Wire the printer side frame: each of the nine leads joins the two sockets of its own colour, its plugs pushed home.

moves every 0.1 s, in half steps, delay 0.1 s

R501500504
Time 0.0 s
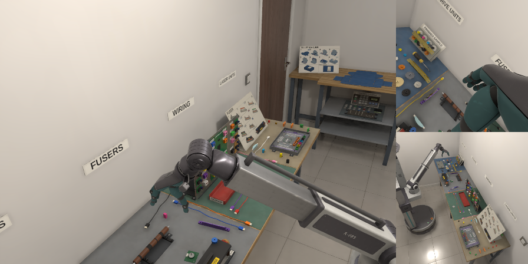C528 R468659436500600500406500535093t515490622i521603619m504605623r487605619l472601598e516623432

Rm500499500
Ri498500500m500485501r500493502l500498501
Ri496500500m500461494r500464501l501481507
R498500502i495500500m501442477r501442485l504457503
Rm502449466r503439464l509440482
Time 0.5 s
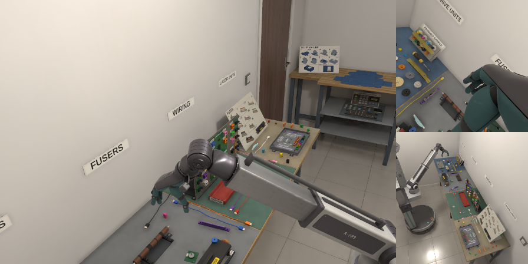C528 R468659436500600500406500535085t515490622i518603619m504578621r487583623l472590603e517623432

Rm502471471r504462462l509452467
Rr503484472
Rm501497493r501496491l503493484
Rr500499494
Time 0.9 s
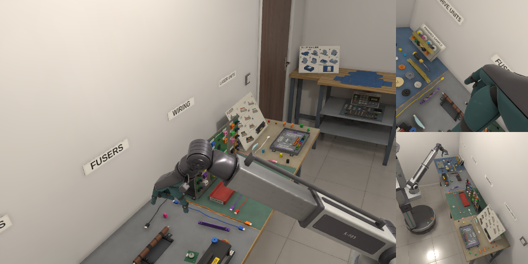C528 R468659436500600500406500535065t515490622i516603619m506537589r491532582l481534574e516623431

Rt500504500i499497501l501499498
Rt500508500i499494502
Rt500510500i499491503
Rt500511500i500490503
Rt500511500i500490502
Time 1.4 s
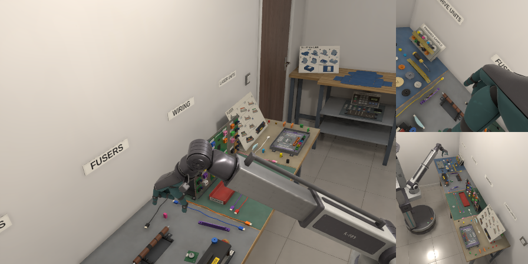C528 R468659436500600500406500535054t515497622i515597620m507536587r491532579l482532571e516623431

Rt500511500i500489502
Rt500510500i500489501
Rt500507500i500490501
Rt500506500i500490500
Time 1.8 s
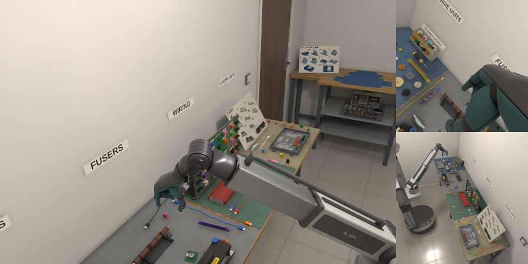C528 R468659436500600500406500535032t515512622i515582623m507536587r491532579l482532571e516623431

Rt500504500i500490500
Rt500505500
Rt500506500i500494500
Rt500508500
